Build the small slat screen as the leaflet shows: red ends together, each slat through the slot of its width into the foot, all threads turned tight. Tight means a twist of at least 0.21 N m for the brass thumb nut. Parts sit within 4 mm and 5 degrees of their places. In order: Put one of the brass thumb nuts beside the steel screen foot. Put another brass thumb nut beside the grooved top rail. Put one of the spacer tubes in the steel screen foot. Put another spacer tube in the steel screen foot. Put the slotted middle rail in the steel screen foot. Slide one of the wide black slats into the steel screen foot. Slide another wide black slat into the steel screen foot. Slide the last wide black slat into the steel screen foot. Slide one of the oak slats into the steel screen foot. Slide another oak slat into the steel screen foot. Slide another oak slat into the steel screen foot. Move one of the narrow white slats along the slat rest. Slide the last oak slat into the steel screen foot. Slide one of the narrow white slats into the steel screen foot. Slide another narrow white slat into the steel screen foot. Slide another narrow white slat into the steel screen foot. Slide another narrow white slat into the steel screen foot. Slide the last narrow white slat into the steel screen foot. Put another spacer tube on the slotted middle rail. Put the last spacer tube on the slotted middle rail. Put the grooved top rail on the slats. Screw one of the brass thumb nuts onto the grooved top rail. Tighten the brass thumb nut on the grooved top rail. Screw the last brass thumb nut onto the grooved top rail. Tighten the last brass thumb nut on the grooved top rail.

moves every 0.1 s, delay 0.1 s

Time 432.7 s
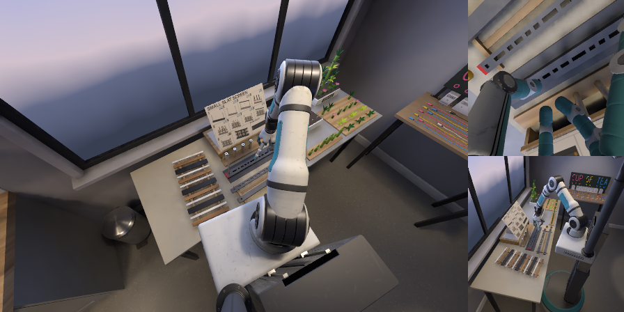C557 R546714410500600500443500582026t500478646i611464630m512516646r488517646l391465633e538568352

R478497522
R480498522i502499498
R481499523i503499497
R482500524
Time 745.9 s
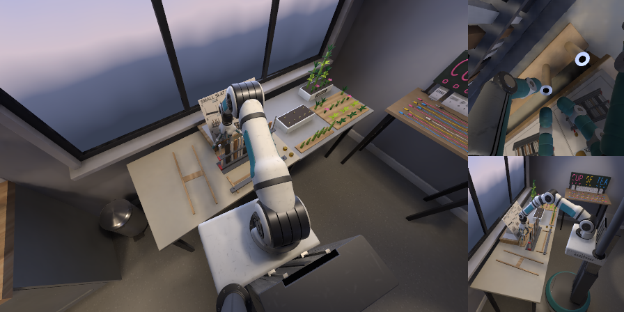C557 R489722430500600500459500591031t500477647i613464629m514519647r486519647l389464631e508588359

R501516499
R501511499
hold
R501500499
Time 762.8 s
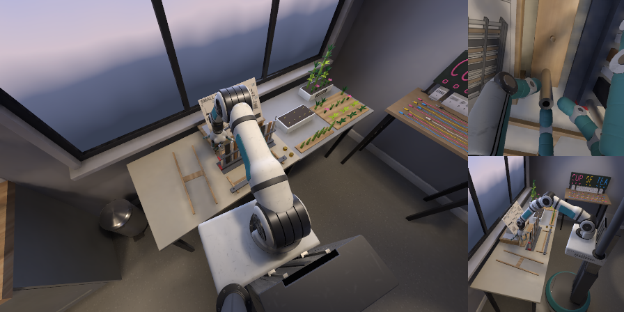C557 R475729421500600500482500402030t500477647i613463629m514519647r487518647l387463629e500590357

Rt500506500m497496500r503496500
Rt500506500m497496500r503496500
Rt500506500m497496500r503496500
Rm497495500r503495500
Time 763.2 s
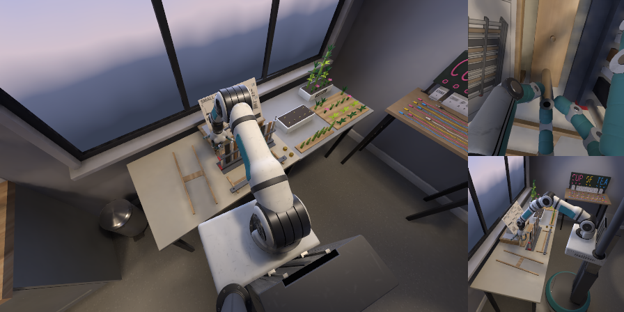C557 R475729421500600500482500402017t500485647i613463629m510514647r490514647l387463629e500590357

Rt500506496i499500500m497496497r503496497l501500501
Rt500516490i497501503m492489492r508489492l503501503
Rt500524483i494502505m488483486r512483486l506502505
Rt500525482i494502505m487481485r513482485l508503507
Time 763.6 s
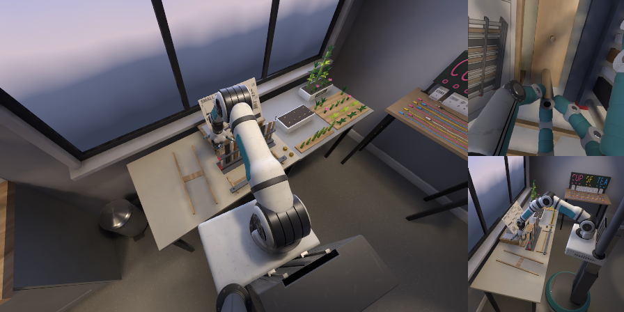C557 R475729421500600500482500402013t500487647i612464630m509513647r491512647l388463630e500590357

R501495500t500524483i494502505r512483486
R501492499t500521485i494502505m489483487r511485488l506502505
R501486499t500516490i494502505m492486491r508489492l506502505
R501480499i494502504
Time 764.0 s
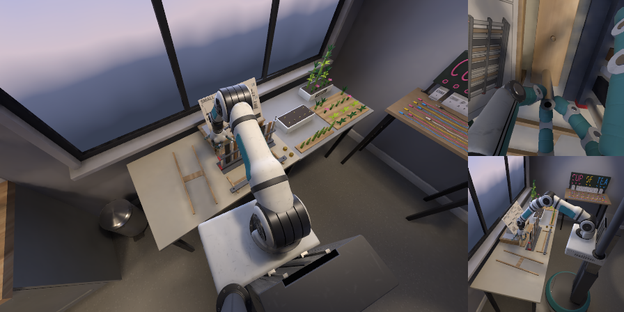C557 R475728421500600500482500402011t500488646i605466636m508513646r492511646l396466637e500589357

R501469500t500517489i495502503
R501461498i496501502
R500454494i495502503
R499451489500499500500i494502503
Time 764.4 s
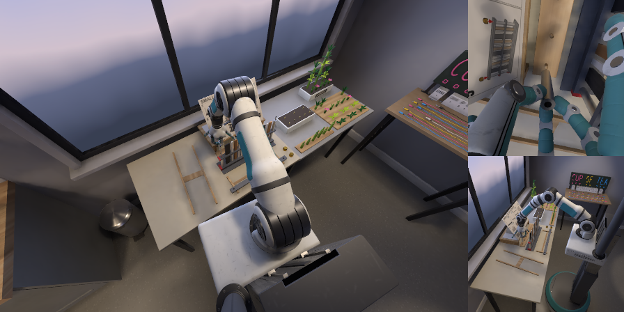C557 R475715421500600500482500402012t500488646i598468641m508513646r492511646l400467640e501580353

R499450486500498500500t500519487m491484489r510487490
R499450484499498500500t500521485i496501502m490482487r511485488
R499450484499498500500t500523483i497501502m489480485r512484487
R499450484i497501501
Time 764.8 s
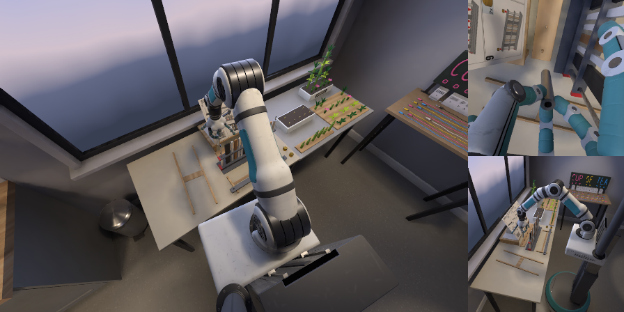C557 R475696416500600501484501401012t500488646i592470644m509513646r492511646l400468640e504563344

R499450484500498500500t500523484
R500452484499498500500
R502459482499498500500
R506468480
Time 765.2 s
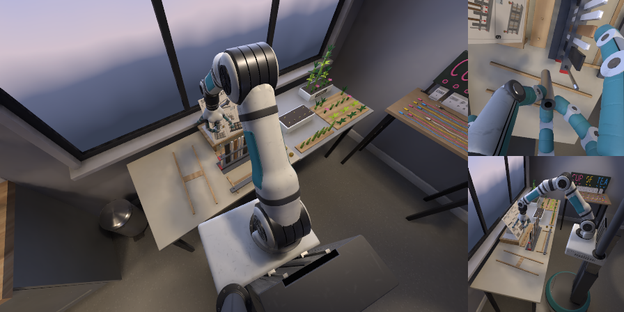C557 R474672409500600501487501401011t500488646i589471645m509513646r493511646l400468640e507550332

R511479477499498500500
R514488476
R513495480500499500500
R510498485500499500500
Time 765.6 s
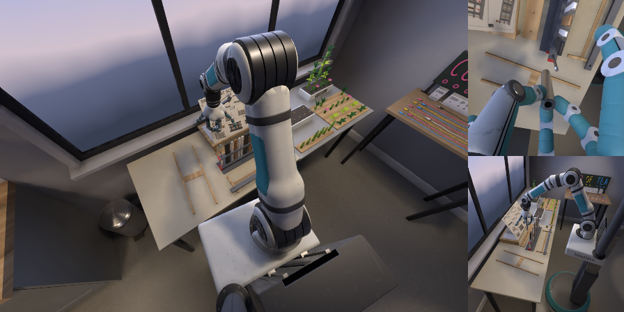C557 R477662399500600500489500401011t500488646i589471645m509513646r493511646l400468640e511542322

R506499492
hold
hold
R502505499
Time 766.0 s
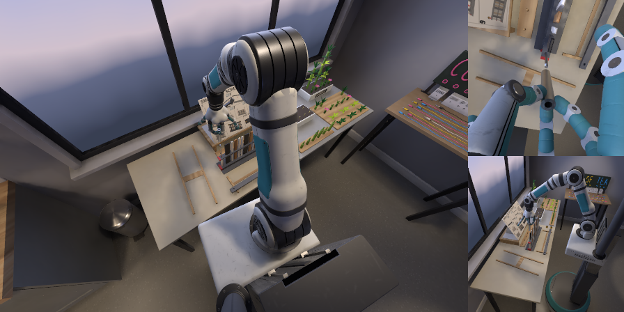C557 R480661395500600500490500400011t500488646i589471645m509513646r493511646l400468640e513540319

R503510499
R502513499
R502514499m489479485r510484488
R502512499
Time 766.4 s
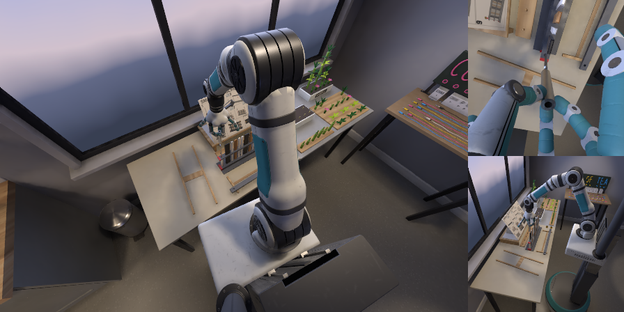C557 R480665395500600500490500400011t500488646i589471645m509513646r493511646l400468640e512541321

R502509499
R501506499
R501505499
hold
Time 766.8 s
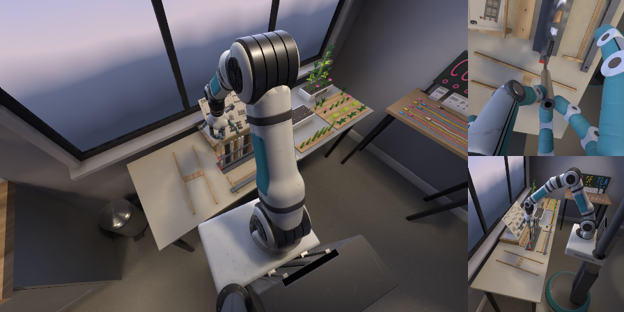C557 R480670395500600500490500400011t500488646i589471645m509513646r492511646l400468640e511542323

R501500500
hold
hold
R500506500500500499500t500520486m491480486r510486490
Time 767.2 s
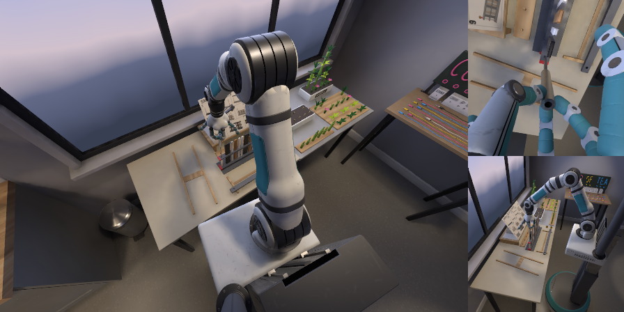C557 R480671395500600500490500400011t500488646i589471645m509513646r492511646l400468640e511543323

R499514500499500498500t500516490m493484489r507489493
R499525500499500498500t500513493m495486492r505492495
R499534500499500498500t500511494m495488493r504494496
R500540500t500510494m496489494r503495497
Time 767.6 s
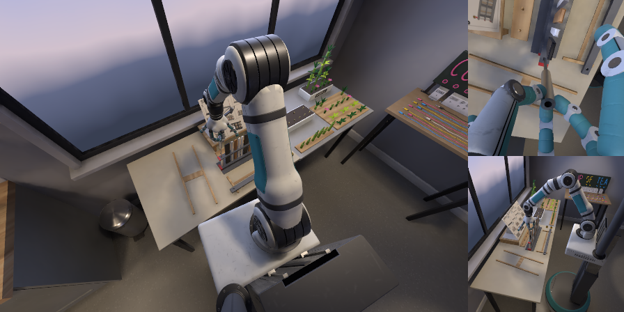C557 R480678395502600499490499401012t500487646i589471645m510512646r492511646l400468640e509546327

R501540500t501509495m496491495r502496498
R502534499501500500500r501496498
R501527499t501508496m496492495r501496498
R501517499t501507496r501497498
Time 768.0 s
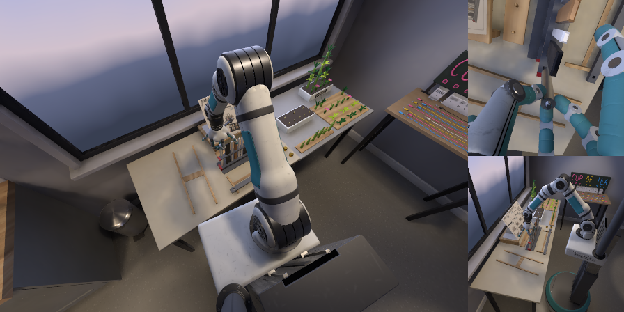C557 R480694395504600498490498401013t500487646i589471645m511512646r492512646l400468640e504555336

R501509499
Rr501497499
Rt501507497m496493496
Rr500497499
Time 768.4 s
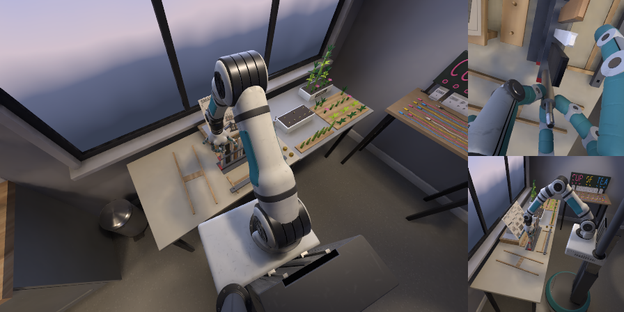C557 R479700395504600499490499401013t500487646i589471645m511512646r492512646l400468640e503557339

R502501500
Rt501505497m497494497r501498499
Rt500501499m499498499r501500500
Rt500499500m500499500
R501500499t500499500m501500500r500501500
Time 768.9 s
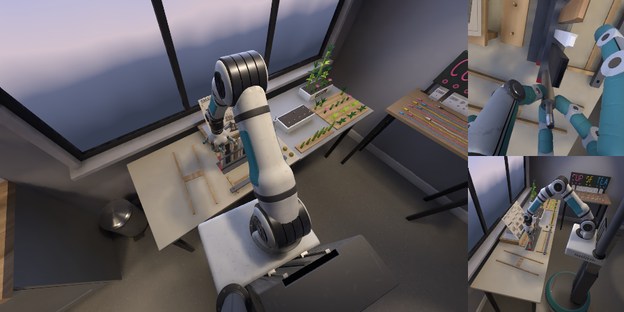C557 R479700396504600499490499400014t500487646i589471645m511513646r491512646l400468640e503558339

R501500499t500499500m501500500
Rt500499500m501501500r499502500
Rt500496500i502499499m502502499r498503500l499500499
Rt500492500i509497495m504506499r496506500l495498496
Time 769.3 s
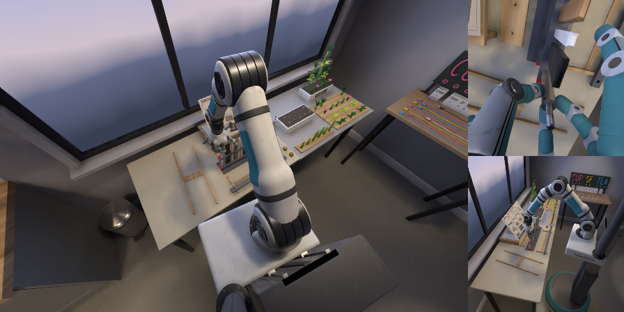C557 R479701395504600499490499400018t500484647i589471645m512514647r490513646l400468640e503558339

Ri513496493m503506500l492497494
Ri517495489m501504501l491497493
R501498499i514496490m500501501l492498493
R501494499i509497493m499499500r499501500
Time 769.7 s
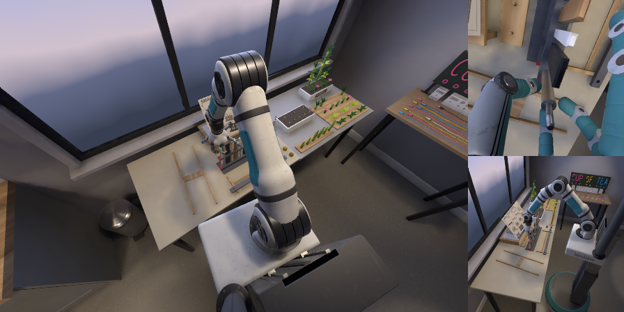C557 R479701395504600499490499400031t500477647i604466636m515520646r487518646l392465634e503558339

R501489499i506498495m499499500l496499496
R502479499
R503470499500500501500l498499498
R506465499501502503500l498499498
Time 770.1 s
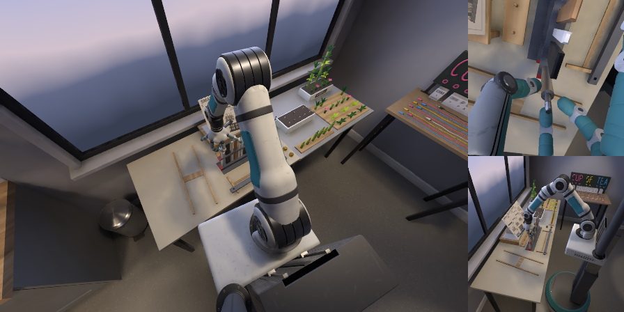C557 R480694395503600499490499400031t500477647i611464630m514519647r486519646l391465633e504555336

R511467497501505503500t500498500i501499499m501501500r499502500
R520479495500511502500t500494500m503504500r497504500l496499496
R527492495500515501500t500493500m504505500r496505500
R529498494500517500500
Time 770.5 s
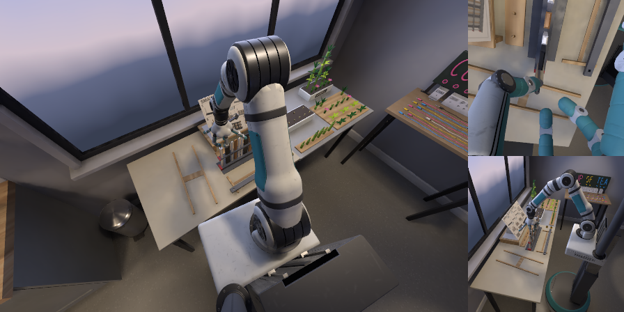C557 R484683394500600500481500402034t500474647i613463629m515520646r485520646l391465633e510546329

R530498493500518500500l498499498
R530499493500518500500
R530499493500518500500
R530499493500517499500l496499496
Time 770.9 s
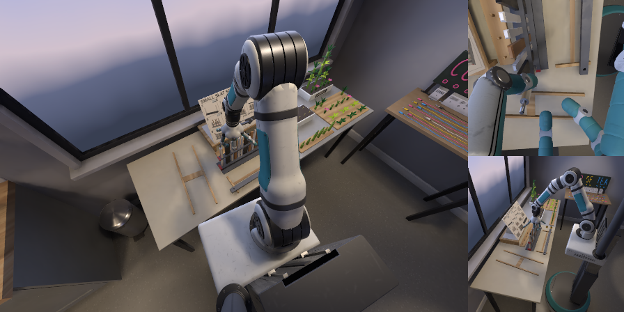C557 R498682391499600500452500412044t500470647i613463629m518524647r482524646l391465633e516544326

R529498493500517499500
R529498494500518500500
R530499493500518500500l498499498
R530499493500517500500
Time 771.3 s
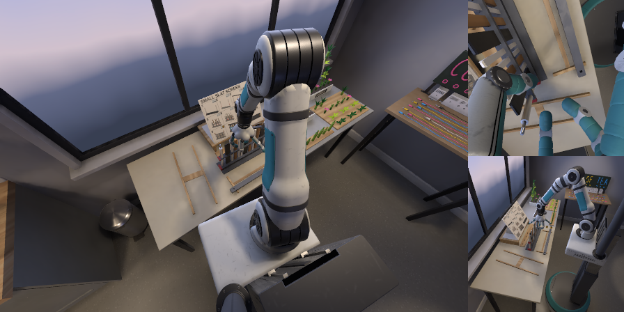C557 R511682389500600500430500428044t500470647i613463629m518524647r482524646l391465633e522541324

R529499493500517500500
R529499493500518499500l496499496
R529499493500518499500
R529499494500517500500
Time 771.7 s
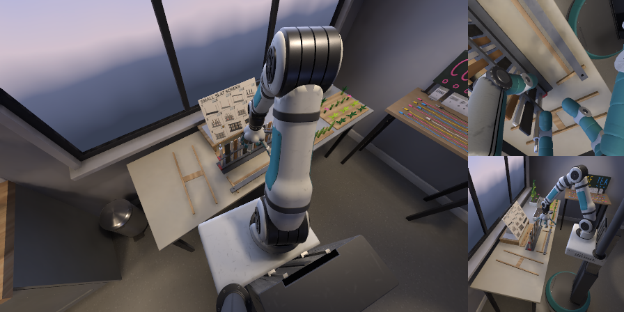C557 R524682386500600500413500450044t500470647i613463629m518524647r482524646l391465633e527540322

R528500493500517500500l498499498
R525503493500518500500
R520507495500518500500
R516513496500517499500l496499496
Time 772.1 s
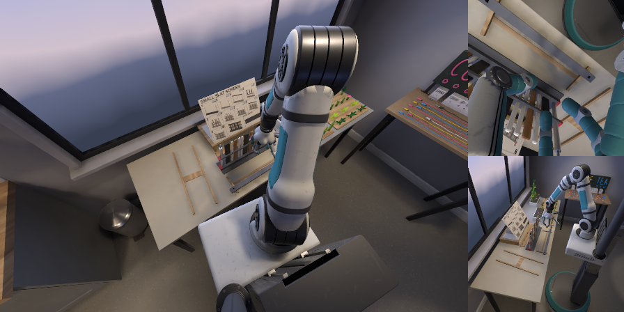C557 R535683384499600500403499476044t500470647i613463629m518524647r482524646l391465633e532539321

R512518497500517499500
R506522498500518500500
R503525499500518500500
R502527499500517500500
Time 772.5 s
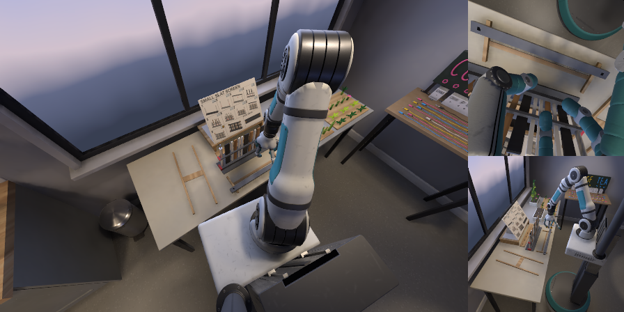C557 R540692383500600500400500503044t500470647i613463629m518524647r482524646l391465633e534543327

R501528499500517500500
R500529498500518500500
R500529498500518500500
R500528499501517500500
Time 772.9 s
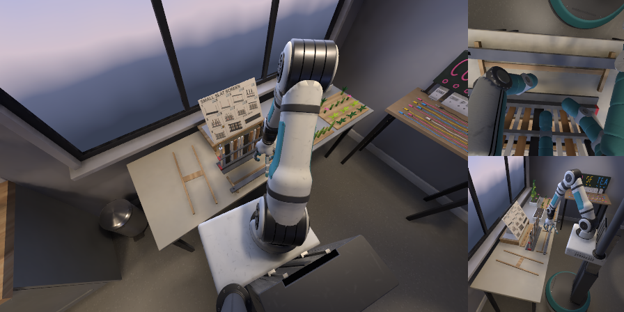C557 R540705383500600500405500530044t500470647i613463629m518524647r482524646l391465633e535550337

R500528500501517500500
R500528499500518500500
R501528499500518500500
R501528499500517500500
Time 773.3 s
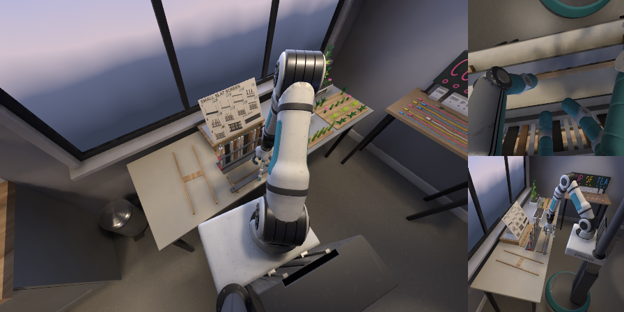C557 R540718383500600500417500555044t500470647i613463629m518524647r482524646l391465633e536559346

R500528499500517500500
R500528499501518500500
R500527499501517500500
R500522499500513500500
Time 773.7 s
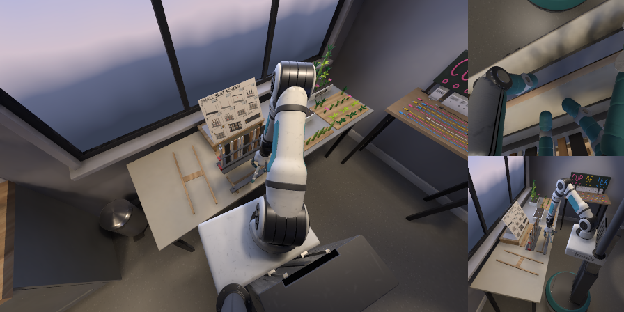C557 R540731383500600500435500576044t500470647i613463629m518524647r482524646l391465633e537570353

R500515499500509500500
R500507499501505500500
hold
R501499499500500500500
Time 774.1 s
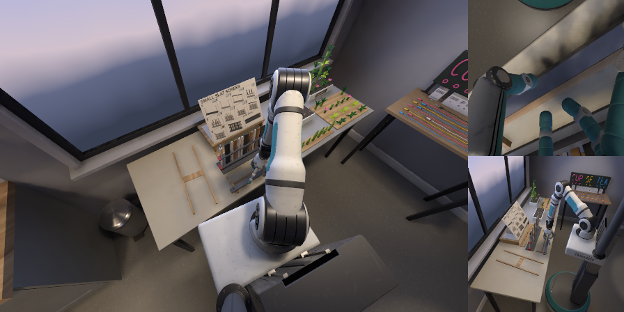C557 R540737383500600500444500583044t500470647i613463629m518524647r482524646l391465633e537576357

hold
R500500499
R500504499
R500510498
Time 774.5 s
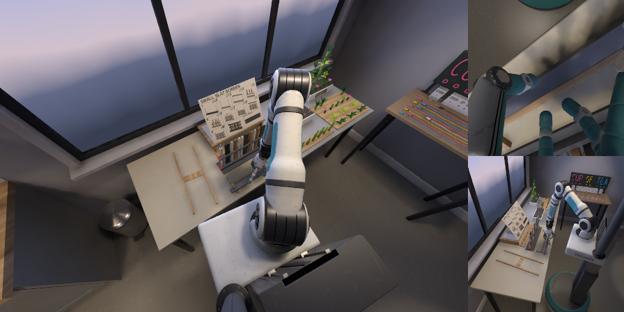C557 R540738383500600500444500583044t500470647i613463629m518524647r482524646l391465633e538576357

R500516498
R500519499
R500516499
R500510499
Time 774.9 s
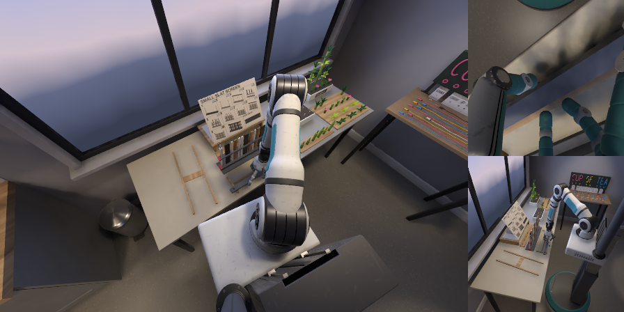C557 R540745382500600500444500583044t500470647i613463629m518524647r482524646l391465633e538582360

R500504499
R500501499
hold
Rt500502500m499499500r501499500
Rt500505500m497496500r503497500
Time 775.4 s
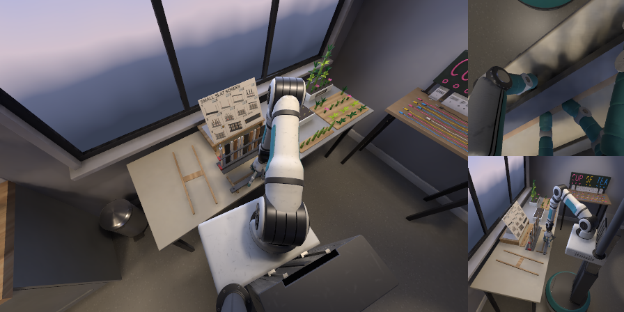C557 R540747382500600500444500583044t500470647i613463629m518524647r482524646l391465633e538585361

Rt500505500
Rt500505500m497496500r503496500
Rt500505500m497496500r502496500
Rt500505500m497496500r502496500
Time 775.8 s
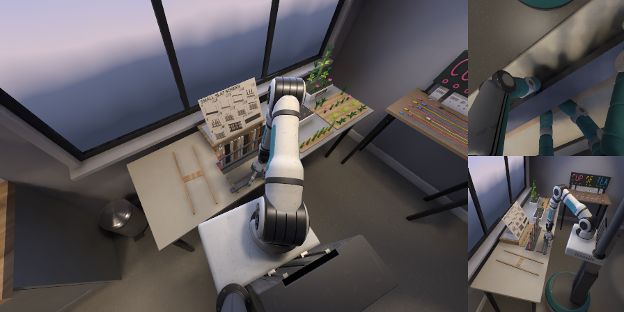C557 R540747382500600500444500583034t500476647i613463629m515520647r485521646l391465633e538585361

Rt500505500m497496500r503496500
Rt500502499m499498499r501499500
Rt500509495i497501503m495493495r504494496l498499498
Rt500517490i494502505m491487491r508488492l501500501
R500499499t500522487i494502505m489484489r511485490l504501503
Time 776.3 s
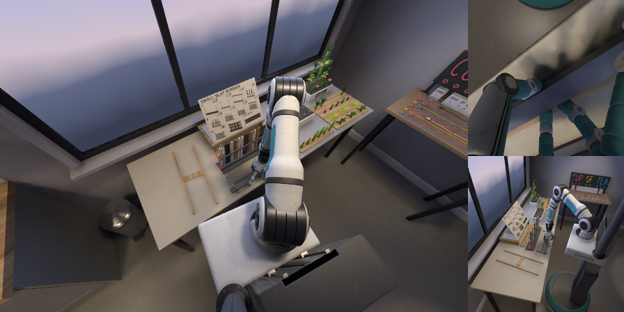C557 R540747382500600500444500583029t500478647i612463629m513518647r487518647l391465633e538585361

R500495499t500521488i494502505r510485491l505502504
R500491500i494502505m491484491r508485491l506502504
R500485500i494502505l506502504
R500481499i494502504m492484491l506502504
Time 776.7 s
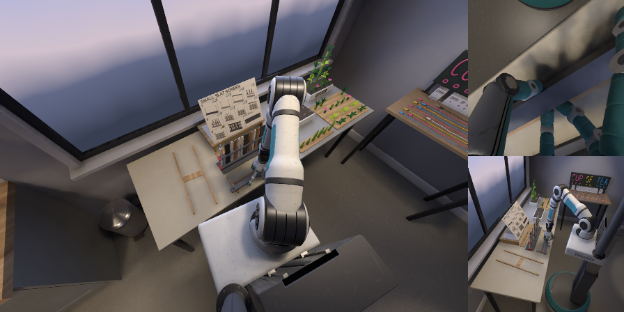C557 R540746382500600500444500583025t500480646i605466636m511518646r489518646l397466637e538584360

R500482499i494502504m493484491r507485491l507502504
R500487499i494502504m493483491l507502504
R500493499i494503504l506502503
Ri495502503r506484492l505502503
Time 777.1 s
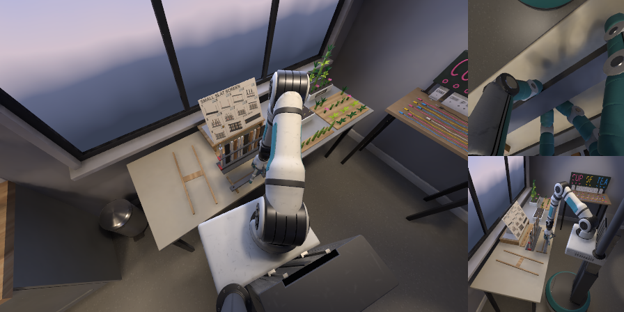C557 R540739382500600500444500583025t500479646i597468641m511517646r489518645l405469642e537578358

Rl505502502
R501498499
hold
Rt500521487i498500501m494483490r506484491
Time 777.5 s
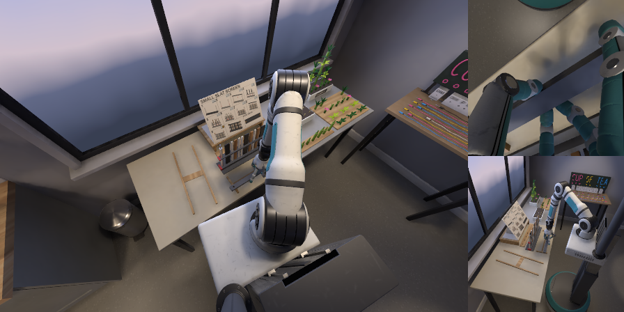C557 R540739382500600500444500583025t500479646i593470644m511517646r489517646l411471645e538578357

R499494500
R498488502
R497477504
R495464507
